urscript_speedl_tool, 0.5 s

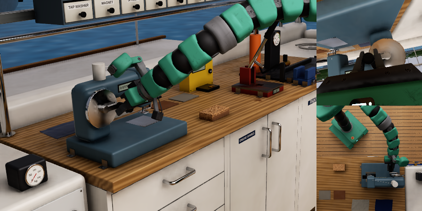R -124 426 1387, -60 60 53, -66 -1 -75, 26. Camera 1471, -1 29 96, 100 5 0

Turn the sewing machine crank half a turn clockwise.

speedl(in_tool([0.033, 0.010, 0.025, 0.01, -0.01, 0.00]), a=5)
rq_move(207)
